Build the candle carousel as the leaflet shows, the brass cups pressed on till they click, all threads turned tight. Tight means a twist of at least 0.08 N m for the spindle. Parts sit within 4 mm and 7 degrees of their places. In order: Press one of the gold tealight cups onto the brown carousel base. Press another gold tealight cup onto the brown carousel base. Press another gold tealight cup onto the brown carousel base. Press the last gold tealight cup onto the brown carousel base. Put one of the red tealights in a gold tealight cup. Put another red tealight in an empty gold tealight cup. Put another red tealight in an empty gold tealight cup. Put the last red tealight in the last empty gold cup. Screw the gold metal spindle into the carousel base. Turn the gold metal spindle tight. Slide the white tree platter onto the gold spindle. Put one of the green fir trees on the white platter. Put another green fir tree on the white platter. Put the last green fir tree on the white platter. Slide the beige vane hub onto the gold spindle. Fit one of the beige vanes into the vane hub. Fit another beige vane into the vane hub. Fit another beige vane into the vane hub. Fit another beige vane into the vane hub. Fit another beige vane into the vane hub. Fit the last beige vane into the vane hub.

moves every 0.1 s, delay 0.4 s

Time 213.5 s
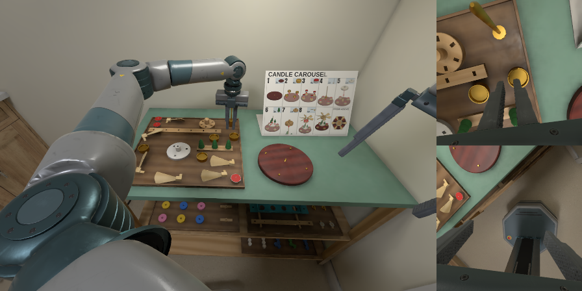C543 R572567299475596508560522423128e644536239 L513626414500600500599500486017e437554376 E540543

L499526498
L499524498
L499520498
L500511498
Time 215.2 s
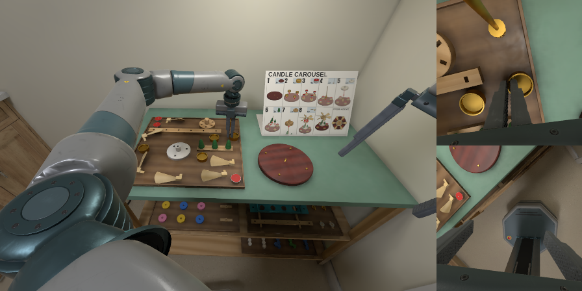C543 R572567299475596508560522423128e644536239 L513637414500600500599500487006e437559376 E540543

L559482477
L562489477e556495503
L562494476e558497499
L562498476e559499497
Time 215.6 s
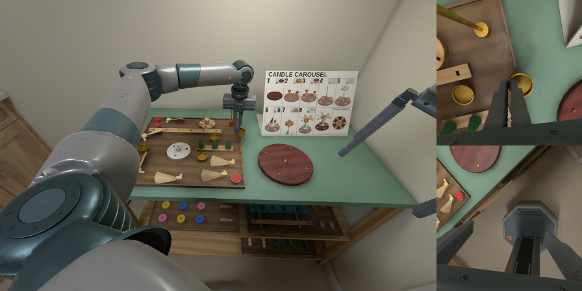C543 R572567299475596508560522423128e645536239 L523628410500600500599500487006e442556377 E540543

L562501476e560502495
L562504477e561503492
L558506478
L552509480
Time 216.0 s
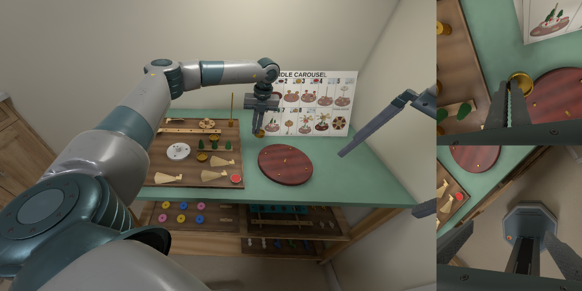C543 R572568299475596508560522423128e644536239 L543625403500600500599500487006e459554378 E540543

L542509483
L532508487
L520505492
L510502496
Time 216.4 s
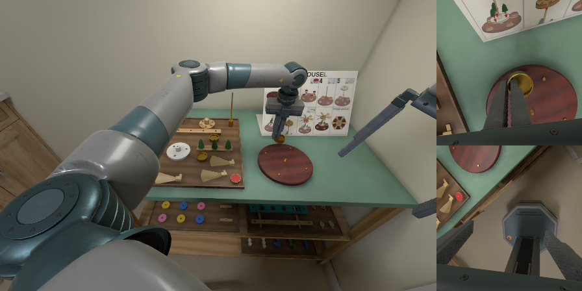C543 R572568299475596508560522423128e644536239 L563626396499600499599500487006e478554376 E540543

L503500498
hold
hold
L499504498
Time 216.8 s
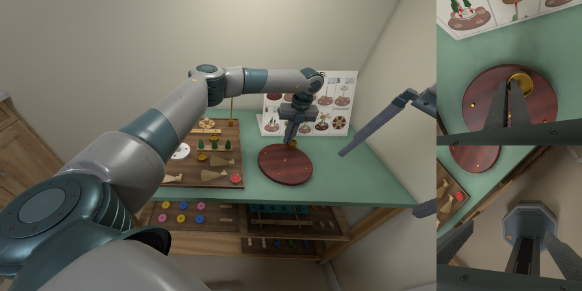C543 R572567299475596508560522423128e644536239 L574629392500600500599500487006e490556373 E540543

L499508498
L499512499
L499513499
L499514499
L500515499
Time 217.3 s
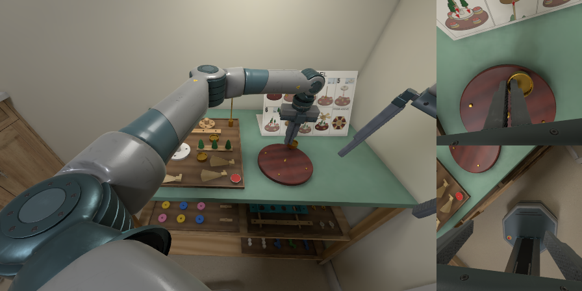C543 R572567299475596508560522424128e644536239 L574630392500600500599500487006e491556373 E540543

L500514499
L499516499
L499516499
L499515499
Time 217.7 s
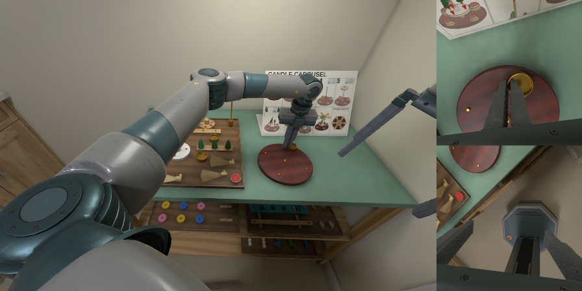C543 R572567299475596508560522423128e644536239 L574634392500600500599500487006e491559372 E540543

L499509499
L499503498
L499499498
L499495498
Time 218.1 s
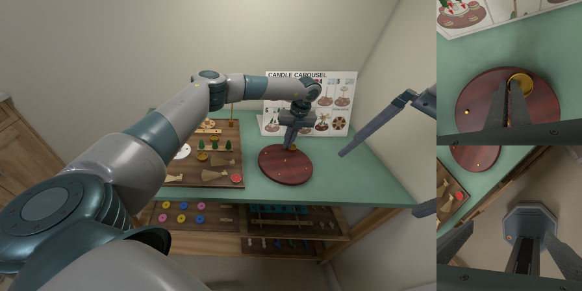C543 R572567299475596508560522424128e645536240 L575635393501600500599499487006e492560373 E540543

L499494498
hold
hold
hold
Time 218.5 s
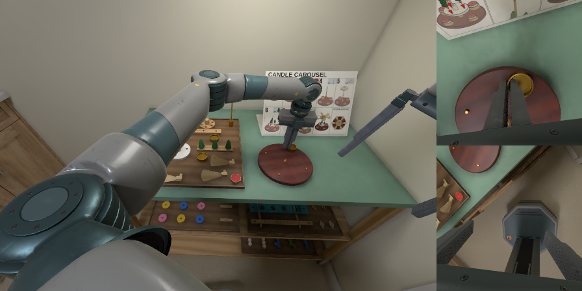C543 R572568299475596508560522423128e644536240 L574635392500600500599500487006e492559373 E540543

hold
hold
L499497499
L499499499500501500511
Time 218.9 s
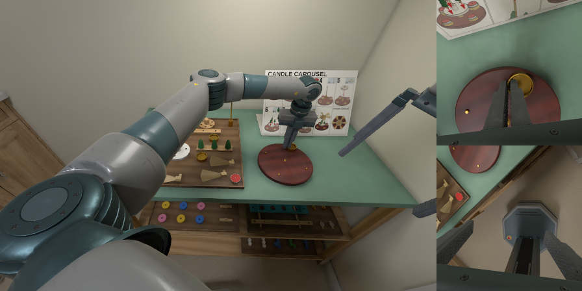C543 R572567299475596508560522423128e644536239 L574635392500600500599500487006e491559372 E540543

hold
hold
L499501499
L500500499
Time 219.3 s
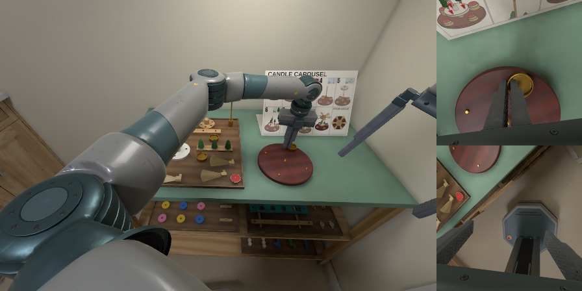C543 R572567299475596508560522423128e644536239 L574635392500600500599500487006e491559372 E540543

L500491499
L496480499
L480477503
L461481508
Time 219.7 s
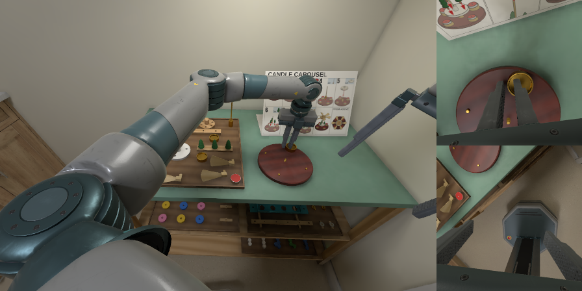C543 R572567299475596508560522424128e644536239 L574635392500600500599500487017e491559373 E540543

L444489513
L437493514
L435496514
L435497514
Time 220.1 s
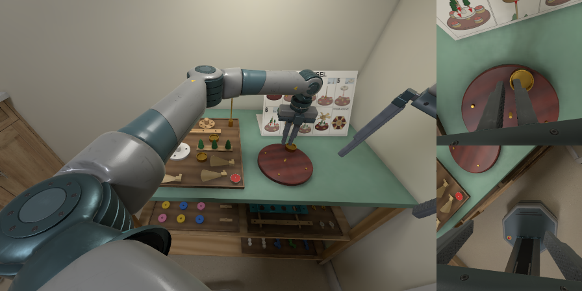C543 R572568299475596508560522424128e644536239 L571629393500600501599500486017e489556373 E540543

L435497514
L435497514
L435496514
L435496514e447496497
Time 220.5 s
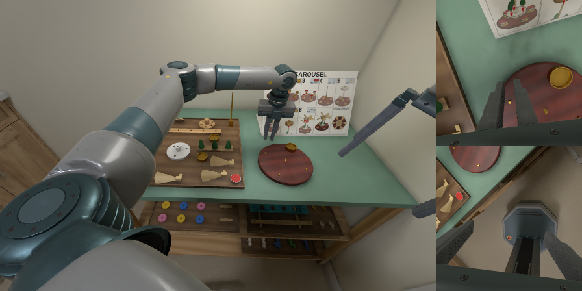C543 R572567299475596508560522424128e644536239 L551627397501600501599499486017e470555377 E540543

L435496514
L436497513
L442497512
L449497510
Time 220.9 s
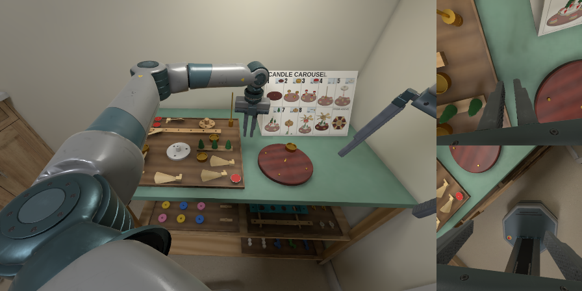C543 R572567299475596508560522424128e644536239 L532627402501600501599499487017e449555378 E540543

L461497508
L472498505
L484498502
hold
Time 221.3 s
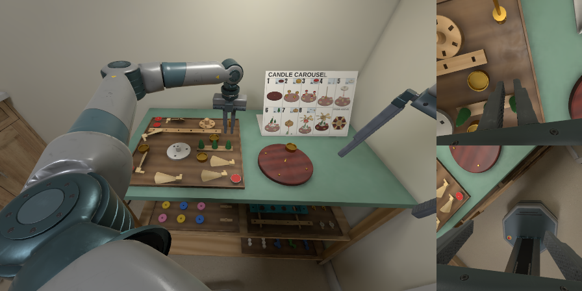C543 R572568299475596508560522424128e645536239 L511626407501600501599499487017e431554375 E540543

hold
L500499499
L500499499
hold
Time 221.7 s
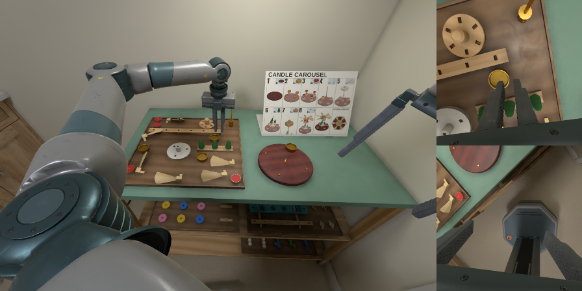C543 R572568299475596508560522424128e645536239 L500626409501600500599499487017e422554373 E540543

L500503499
L500511499
L500519499
L500526499500499501500
L500526499
L500524499
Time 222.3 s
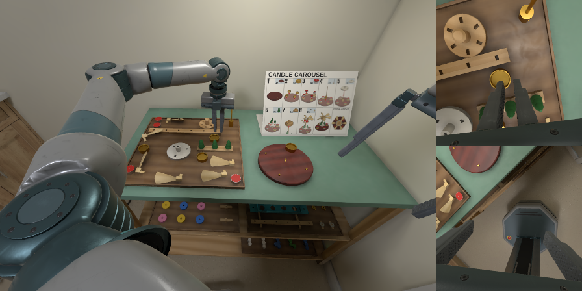C543 R572568299475596508560522423128e645536239 L499626409500600500599500487017e422554373 E540543

L500516499500500500500
hold
L500502499
hold
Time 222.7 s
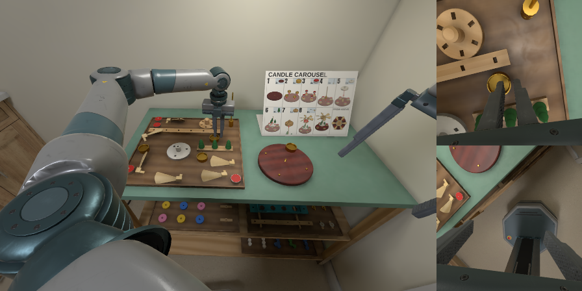C543 R572568299475596508560522423128e645536239 L499635409499600500599501487017e423557373 E540543

L500499499500500500483
hold
hold
hold
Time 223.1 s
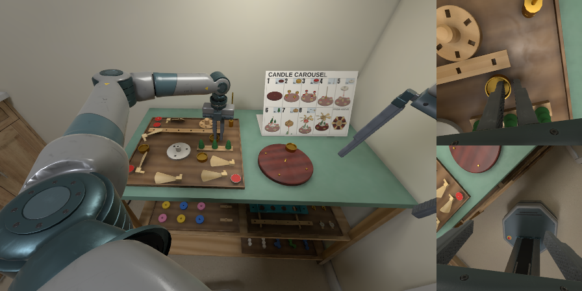C543 R572568299475596508560522423128e645536239 L499638410499600500599500487017e424559373 E540543

L500497498
L500488498
L501476498
L509461495e507484503
L519452489
L533455481
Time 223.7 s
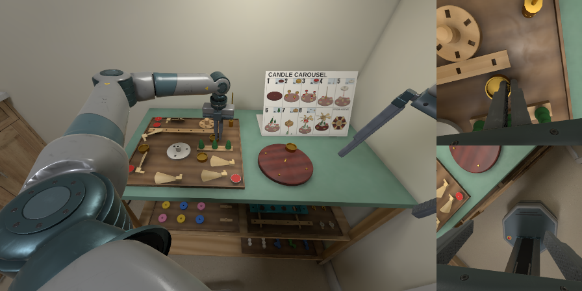C543 R572568299475596508560522423128e645536239 L499638410499600500599501487006e424559373 E540543

L545463475
L553474471
L558481469
L559487468e550494508
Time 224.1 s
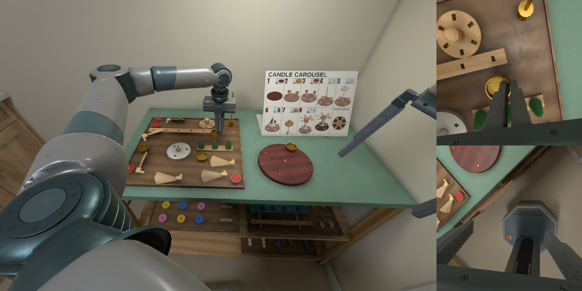C543 R572568299475596508560522423128e645536239 L502628408500600500599500487006e424555373 E540543

L560490467e552492506
L560493467
L560495467
L560498467
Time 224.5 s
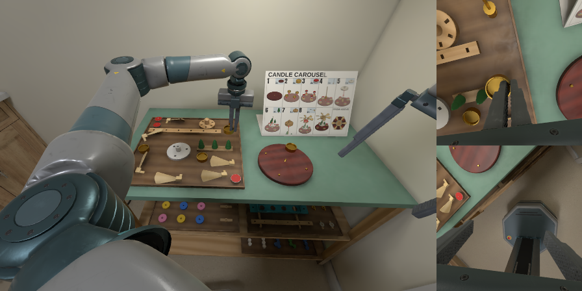C543 R572568299475596508560522423128e645536239 L518618400499600500599501487006e436551376 E540543

L560499467
L560502467
L560504467
L559508467
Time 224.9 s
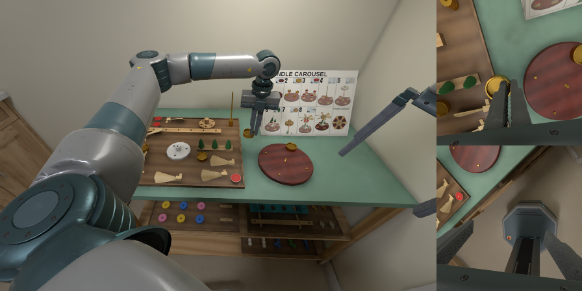C543 R572567299475596508560522424128e644536239 L538615390499600500599501487006e454548378 E540543

L559511468
L558515468
L556519469
L550522472
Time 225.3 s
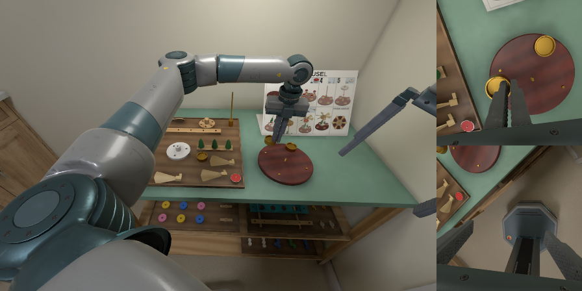C543 R572567299475596508560522423128e644536239 L558616379499600499599501487006e473549377 E540543

L542523477
L532519483501500498500
L522515487
L512508493
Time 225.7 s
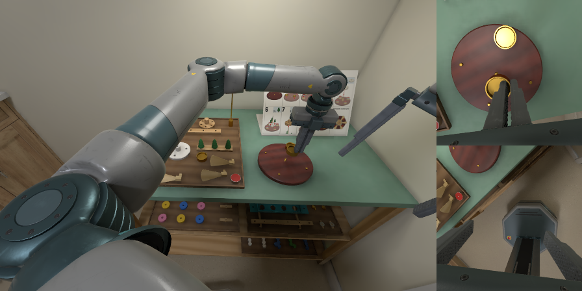C543 R572567299475596508560522423128e644536239 L578621369499600499599501487006e493551372 E540543

hold
hold
L499499499
hold
